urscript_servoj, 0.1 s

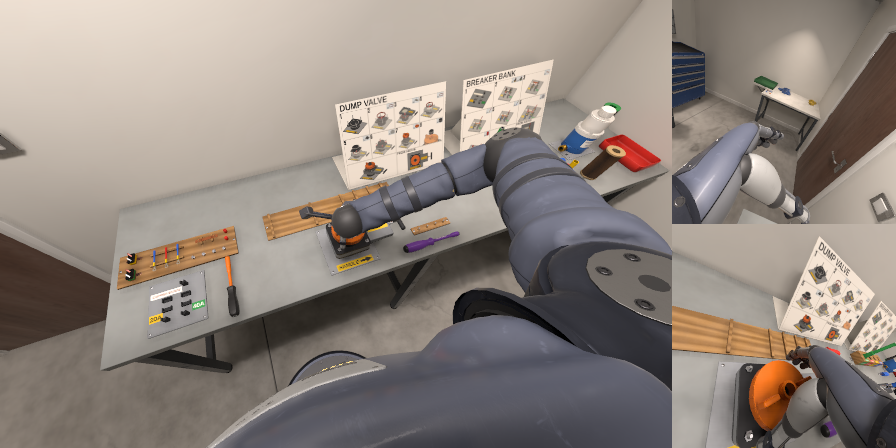R joints 67 41 -111 109 25 -82 124, 473 -210 969, 0 0 -100, 82 -57 0, 96, tips 15 -18 120, 21 111 121, 4 113 122, -13 113 119, -28 110 98. L joints -1 139 22 138 -97 102 14, 398 404 1463, 74 40 -54, 48 -88 0, 96, tips 15 12 123, 21 -106 124, 4 -106 125, -13 -107 122, -28 -104 102. Torso joints 916. Base. Head -22 57. Camera 115 -26 1614, 50 -21 -84, -38 -92 0
servoj([1.1739, 0.7219, -1.9352, 1.9095, 0.4362, -1.4299, 2.1594]) # right
rq_move(0) # right
set_thumb([0.015, -0.018, 0.120]) # right
set_index([0.021, 0.111, 0.121]) # right
set_middle([0.004, 0.113, 0.122]) # right
set_ring([-0.013, 0.113, 0.119]) # right
set_little([-0.028, 0.110, 0.098]) # right
servoj([-0.0216, 2.4291, 0.3860, 2.4100, -1.6868, 1.7866, 0.2399]) # left
rq_move(0) # left
set_thumb([0.015, 0.012, 0.123]) # left
set_index([0.021, -0.106, 0.124]) # left
set_middle([0.004, -0.106, 0.125]) # left
set_ring([-0.013, -0.107, 0.122]) # left
set_little([-0.028, -0.104, 0.102]) # left
set_torso([0.916])
set_base([0.000, 0.000, 0.0000])
set_head([-0.3898, 1.0000])

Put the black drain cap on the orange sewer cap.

servoj([1.1866, 0.7320, -1.9262, 1.9319, 0.4482, -1.4448, 2.1504]) # right
set_thumb([0.015, -0.013, 0.123]) # right
set_index([0.021, 0.106, 0.124]) # right
set_middle([0.004, 0.108, 0.125]) # right
set_ring([-0.013, 0.107, 0.122]) # right
set_little([-0.028, 0.105, 0.102]) # right
set_base([0.000, 0.000, 0.0001])
set_head([-0.3877, 0.9980])
